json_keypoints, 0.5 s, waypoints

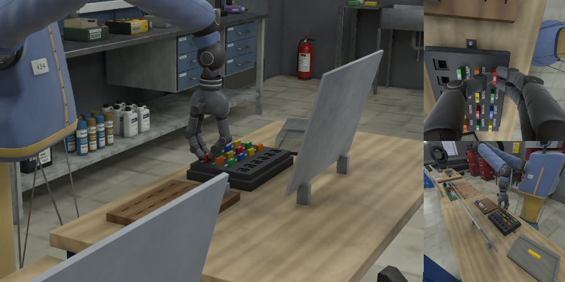R 661 -81 71, -3 2 -100, -97 25 3, 2, tips 0 -13 175, 15 12 178, -15 12 178. Base. Camera 1141 -1852 624, -25 93 -27, 97 26 1
{"arm": {"points": [665.0, -83.0, 190.5, 671.9, -83.8, 70.2, 650.4, -78.2, 71.0], "thumb": [0.0, -12.7, 175.3], "index": [15.2, 12.1, 177.5], "middle": [-15.2, 12.0, 177.5]}, "base": [0.0, 0.0, 0.000]}

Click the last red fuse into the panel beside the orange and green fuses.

{"arm": {"points": [665.1, -83.3, 186.5, 670.8, -83.9, 66.2, 651.5, -78.9, 67.0], "thumb": [0.0, 13.6, 161.1], "index": [15.2, -9.7, 167.7], "middle": [-15.2, -9.7, 167.8]}}
